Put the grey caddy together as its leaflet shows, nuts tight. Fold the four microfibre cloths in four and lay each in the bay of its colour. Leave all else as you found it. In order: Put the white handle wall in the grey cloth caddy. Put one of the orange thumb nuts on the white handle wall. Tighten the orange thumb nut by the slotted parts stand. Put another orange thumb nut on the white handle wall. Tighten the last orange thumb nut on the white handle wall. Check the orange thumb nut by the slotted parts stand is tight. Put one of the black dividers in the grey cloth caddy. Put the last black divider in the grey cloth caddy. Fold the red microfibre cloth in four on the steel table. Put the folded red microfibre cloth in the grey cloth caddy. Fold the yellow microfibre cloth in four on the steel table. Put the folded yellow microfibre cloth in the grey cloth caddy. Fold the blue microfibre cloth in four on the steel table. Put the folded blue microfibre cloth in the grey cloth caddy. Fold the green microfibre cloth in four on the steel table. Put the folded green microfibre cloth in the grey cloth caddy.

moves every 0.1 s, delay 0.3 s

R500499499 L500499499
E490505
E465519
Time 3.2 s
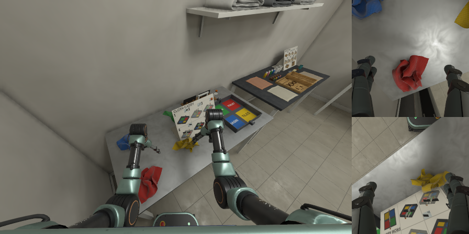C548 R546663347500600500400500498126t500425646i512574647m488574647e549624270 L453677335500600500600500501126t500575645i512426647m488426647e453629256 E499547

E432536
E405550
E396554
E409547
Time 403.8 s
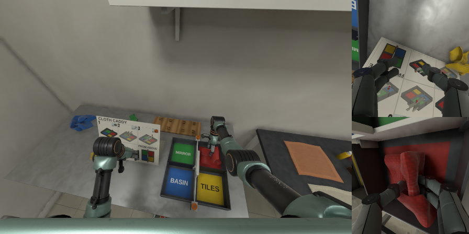C549 R559693336492589456515545588022t500480645i512519646m488519646e562611288 L437656311500598521402503483044t500531645i512470647m488470646e434633226 E500549

Rt500501500
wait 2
R500491501502500499500
R500482503505500499500
R500475503508500498500
R500473501509501498500
R500472499510500498500
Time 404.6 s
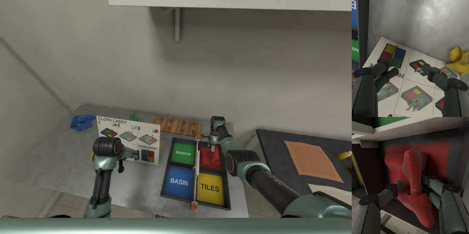C549 R559691337493590457515543589024t500479645i512521647m488520647e561614284 L437656311500598521402503483044t500531645i512470647m488470646e434633226 E500549

R500474498511500498500
R500475498511500498500
R500476498510500498500
R500479498508500498500
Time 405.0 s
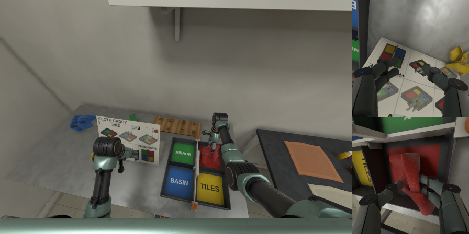C549 R559681338495595470516530594024t500479645i512521647m488520647e561622274 L437656311500598521402503483044t500531645i512470647m488470646e434633227 E500549

R500484498507500499500
R500492498
hold
R500499499
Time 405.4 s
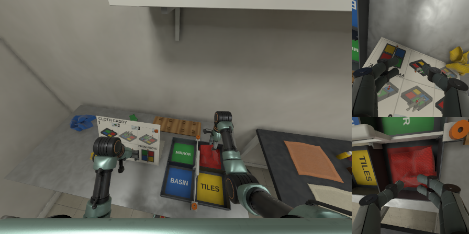C549 R559672338498599484517516597024t500479645i512521647m488520647e560625268 L437656311500598521402503483044t500531645i512470647m488470646e434633227 E500549

hold
hold
hold
R500501497501505499500t500491500i500508500m500508500
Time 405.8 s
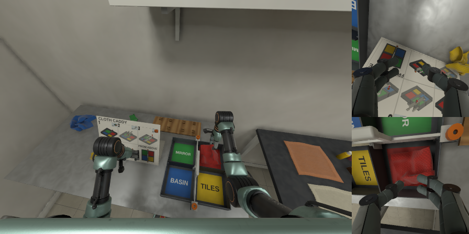C549 R559671338498599486517514597024t500479645i512521647m488520647e560625267 L437656311500598521402503483044t500531645i512470647m488470646e434633227 E500549

R500502496502511499500t500483500i500516500m500517500
R500504494502515499500t500481500i500518500m500519500
R501504494502518498500
R501505493502520498500
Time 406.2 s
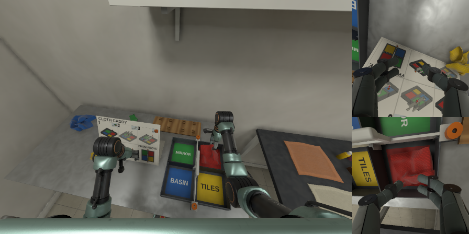C549 R559672337497599487524513596038t500472646i512527647m488527647e560626266 L437656311500598521402503483044t500531645i512470647m488470646e434633227 E500549

R500505493502520498500
R500505492502520498500m500501500
R499505493503519498500
R500505493503519498500
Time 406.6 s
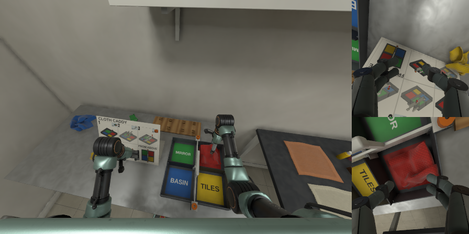C549 R559673335497599490546510588063t500459645i512539647m488540647e561627263 L437656311500598521402503483044t500531645i512470647m488470646e434633227 E500549

R500505493502519498500
R500505493502520498500
R500505493503519499500
R500505493503519499500
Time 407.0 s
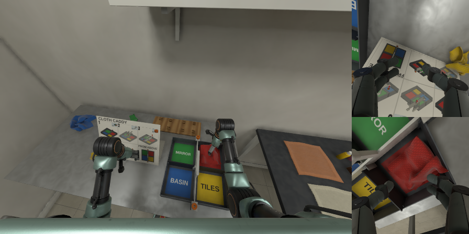C549 R559676332498600494571505570063t500459645i512539647m488540647e560629257 L437656311500598521402503483044t500531645i512470647m488470646e434633227 E500549

R500505493502520498500
R500505493502520498500
R500506493502519498500
R499509494501519499500
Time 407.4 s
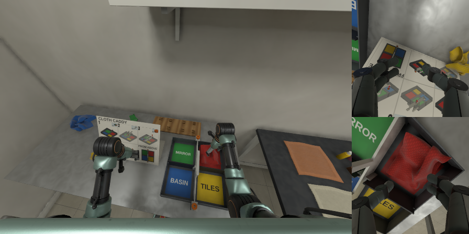C549 R559679330499600498588502548063t500459645i512539647m488540647e560631252 L437656311500598521402503483044t500531645i512470647m488470646e434633227 E500549

R499511495501519500500
R499513494500520500500
R499513494500520500500
R499513494500519500500
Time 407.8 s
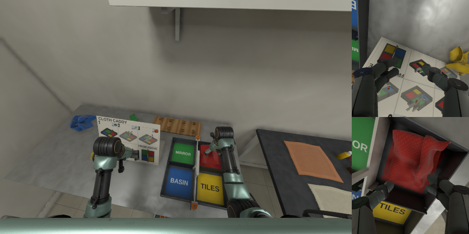C549 R559682328500600500598500522063t500459645i512539647m488540647e559632249 L437656311500598521402503483044t500531645i512470647m488470646e434633227 E500549

R500512494501519500500
R500510495501516500500
R499508496500512500500
R499504498500507500500
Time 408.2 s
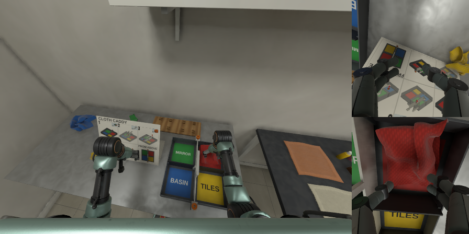C549 R559688326500600500600500494063t500459645i512539647m488540647e559632246 L437656311500598521402503483044t500531645i512470647m488470646e434633227 E500549

R500501499
hold
hold
R500505499
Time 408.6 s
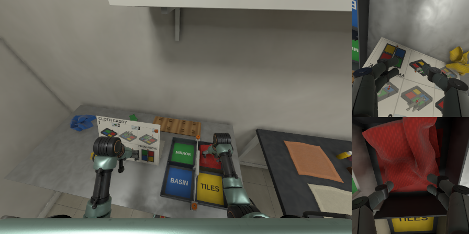C549 R558690325500600500598500482063t500459645i512539647m488540647e558632245 L437656311500598521402503483044t500531645i512470647m488470646e434633227 E500549

R500512500
R500516500
R500516500
R500515500
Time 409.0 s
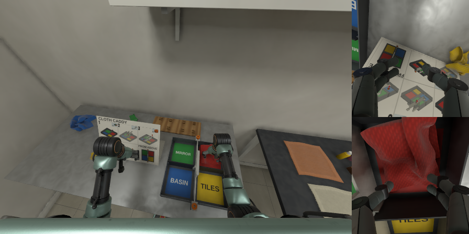C549 R558693325501600500598500483063t500459645i512539647m488540647e558632246 L437656311500598521402503483044t500531645i512470647m488470646e434633227 E500549

R500514500500499501500
R500508500
R500503499500500500500i500501500
hold
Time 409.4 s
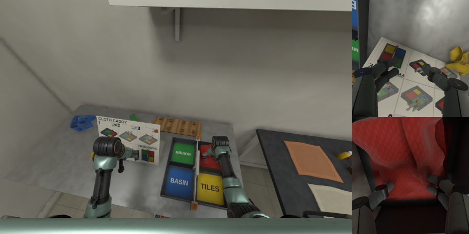C549 R558699326500600500599500483063t500459645i512539647m488540647e559632246 L437656311500598521402503483044t500531645i512470647m488470646e434633227 E500549

hold
Rt500504500i500496500m500496500
Rt500505500i500495500m500495500
hold
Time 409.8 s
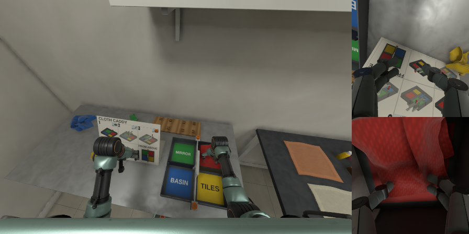C549 R559700326501600500599499483063t500459645i512539647m488540646e559632247 L437656311500598521402503483044t500531645i512470647m488470646e434633227 E500549

Rt500505500i500495500m500495500
Rt500505500i500495500m500495500
Rt500505500i500495500m500495500
Rt500505500i500500499m500500501
Rt500505500i500501500m500501500
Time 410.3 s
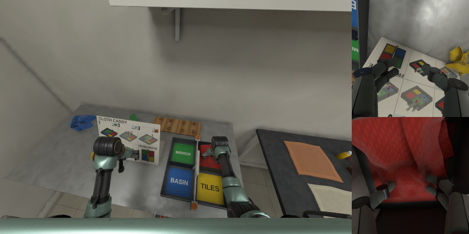C549 R559700326501600500599499483057t500463645i512537647m488537646e559632247 L437656311500598521402503483044t500531645i512470647m488470646e434633227 E500549

Rt500505500
Rt500505500
Rt500505500
Rt500505500
Rt500506500
hold
Rt500506499
Rt500506499
hold
Rt500505500
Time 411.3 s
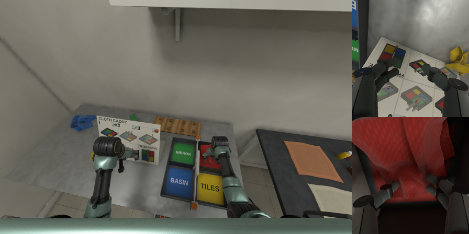C549 R558699326500600500599500483052t500469646i512538647m488539646e559632247 L437656311500598521402504483044t500531645i512470647m488470646e434633227 E500549

Rt500505500
hold
Rt500505500
Rt500505500
Rt500501500
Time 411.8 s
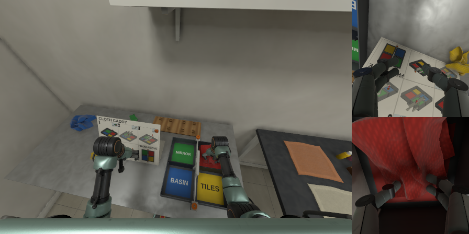C549 R558699326500600500599500483047t500474646i512538647m488538646e559632247 L437656311500598521402504483044t500531645i512470647m488470646e434633227 E500549

Rt500504499i500496500m500497500
Rt500508498i500494500m500494500
Rt500509497i500493499m500493499
hold
Rt500506498i500493499m500494499
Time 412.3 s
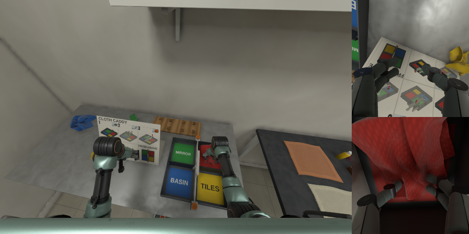C549 R558699326500600500599500483043t500476645i512537647m488538646e559632247 L437656311500598521402503483044t500531645i512470647m488470646e434633227 E500549

Rm500495500
Rt500503500m500495500
Rt500503500i500495500m500495500
hold
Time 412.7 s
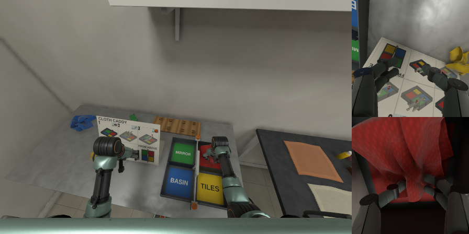C549 R559700326501600500599499483031t500484643i512532646m488533645e559632247 L437656311500598521402503483044t500531645i512470647m488470646e434633227 E500549

Rt500503500i500496500m500495500
Rt500503500i500496500m500495500
Ri500496500
Rt500503500i500495500m500495500
hold
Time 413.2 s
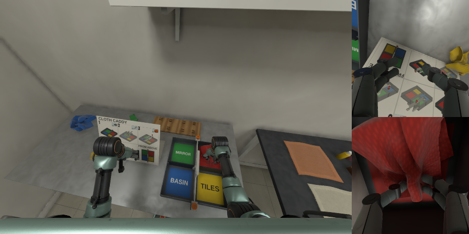C549 R559700326501600500599499483024t500487643i512528646m488529646e559632247 L437656311500598521402503483044t500531645i512470647m488470646e434633227 E500549

Rt500503500i500495500m500496500
Rt500503499m500495499
Rt500504499i500495499m500495500
hold
hold
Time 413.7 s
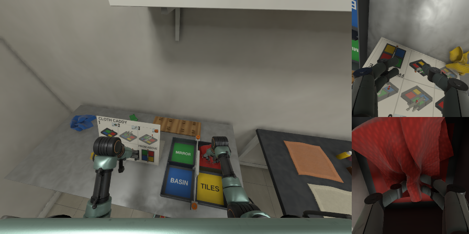C549 R559700326501600500599499483020t500490644i512526646m488527646e559632247 L437656311500598521402503483044t500531645i512470647m488470646e434633227 E500549

Rt500503499i500495499m500496499
Rm500495499
hold
hold
hold
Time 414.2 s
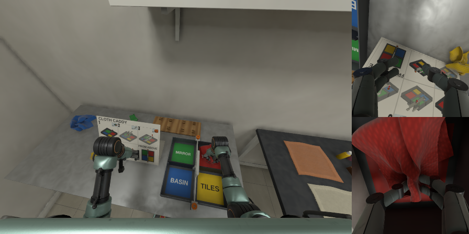C549 R559700326501600500599499483015t500492643i512523645m488525646e558632247 L437656311500598521402503483044t500531645i512470647m488470646e434633227 E500549

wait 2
Rt500507497i500492498m500492498
Rt500514493i500487496m500486496
Rt500514493i500486496m500486496
Rt500511495i500488497m500488497
Rt500510495i500488497
Rm500489497
Rt500511495i500487497m500488497
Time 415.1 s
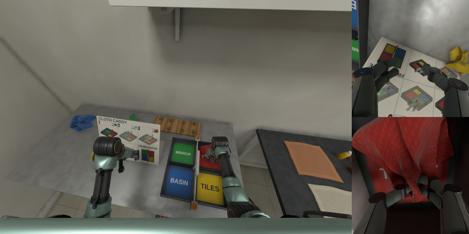C549 R559700326501600500599499483004t500498641i512519645m488519645e559632247 L437656311500598521402503483044t500531645i512470647m488470646e434633227 E500549

Rt500511494
Rt500512494i500487496
Rm500487496
hold
Ri500486496
R498496499
R498489500t500513493
R499482503500500501500i500486495m500487496
R500478505
R501476506m500486495
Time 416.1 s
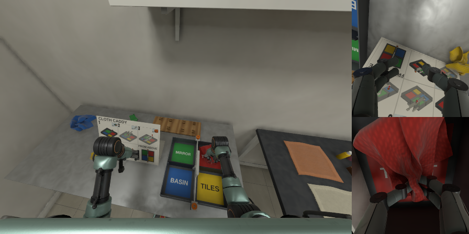C549 R558698326500600500599500483002t500499641i512518646m488519645e558632247 L437656311500598521402503483044t500531645i512470647m488470646e434633227 E500549

R501477506t500513493
R502480506
R501485505
R500491502i500486495
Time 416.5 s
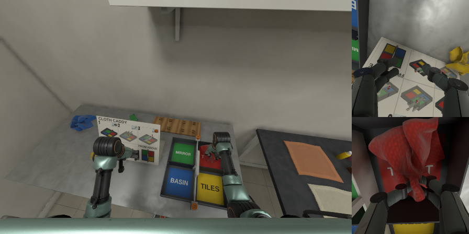C549 R559689328500600500599500483002t500499642i512518646m488519646e559632249 L437656311500598521402503483044t500531645i512470647m488470646e434633227 E500549

R500496500
hold
hold
hold
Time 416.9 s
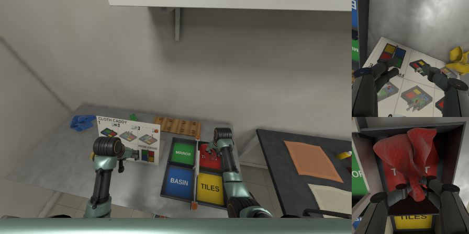C549 R559685330500600500599500483002t500499642i512518646m488519646e559631250 L437656311500598521402503483044t500531645i512470647m488470646e434633227 E500549

hold
R501492503
R502484507
R503476511
R503472512
R503470513501500500500
R503470512502500499500
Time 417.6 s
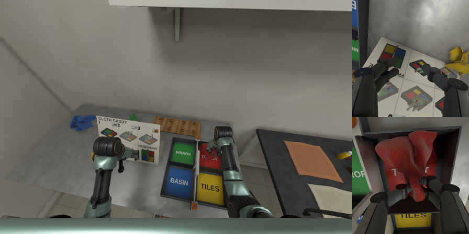C549 R559681332500600500599500483002t500499642i512518646m488519646e560630253 L437656311500598521402503483044t500531645i512470647m488470646e434633227 E500549

R502469510502500499500
R502469509503500500500
R501473508503500500500
R501481505
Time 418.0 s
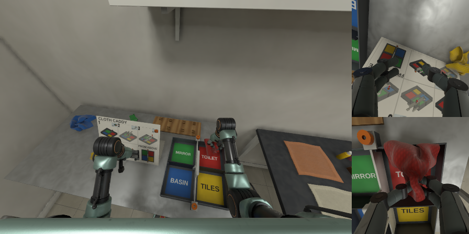C549 R560670337500600502599500483002t500499642i512518646m488519646e560629259 L437656311500598521402503483044t500531645i512470647m488470646e434633227 E500549

R500489503
hold
hold
R501499498501500500500
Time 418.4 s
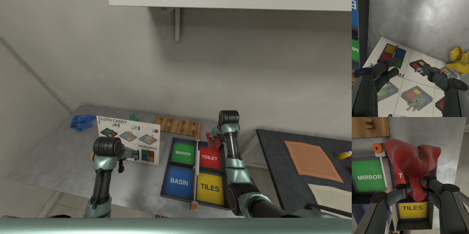C549 R561660340500600505599500483002t500499642i512518646m488519646e561627263 L437656311500598521402503483044t500531645i512470647m488470646e434633227 E500549

hold
hold
hold
hold
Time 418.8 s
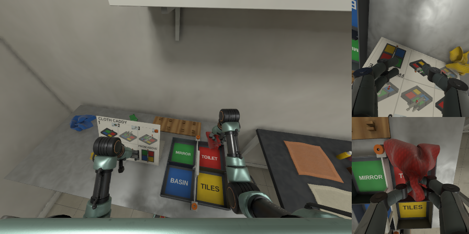C549 R561660340500600505599500483002t500499642i512518646m488519646e561628262 L437656311500598521402503483044t500531645i512470647m488470646e434633227 E500549

hold
R499499498
R498499492502500499500
R497499484504500499500
R496498476506500499500
R496497471507500499500
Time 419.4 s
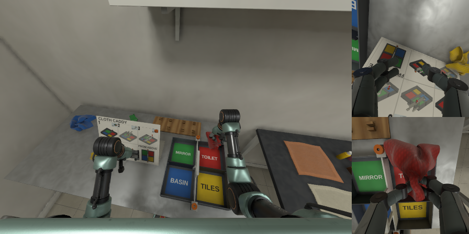C549 R561660339501600506599500483002t500499642i512518646m488519646e560628261 L437656311500598521402503483044t500531645i512470647m488470646e434633226 E500549

R495498469508500498500
R495498469508500498500
R495498471508500498500
R495499471507500499500
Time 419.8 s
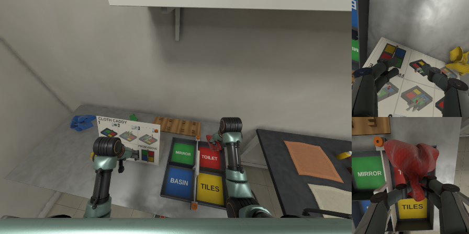C549 R559659329503599516599500483002t500499642i512518646m488519646e557632247 L437656311500598521402503483044t500531645i512470647m488470646e434633227 E500549

R495502470506500500500
R496505471505500501500
R496507471505500502500
R496507471504499503500
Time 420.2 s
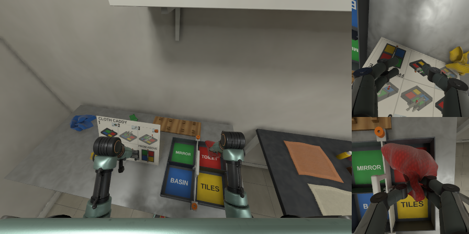C549 R557659318504597526598500483002t500499642i512518646m488519646e551633230 L437656311500598521402503483044t500531645i512470647m488470646e434633227 E500549

R496508471504499503500
R496509472504500503500
R496512477503500503500
R497515483503500502500
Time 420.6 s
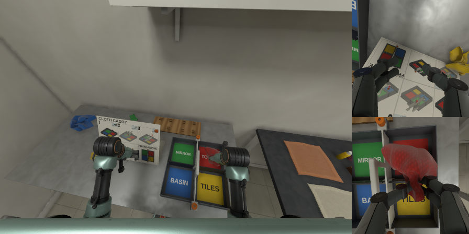C549 R555662307501595532599505484002t500499642i512518646m488519646e549630212 L437656311500598521402503483044t500531645i512470647m488470646e434633227 E500549

R499521491
R500526497
R501524506499500499500
R503519514498500498500
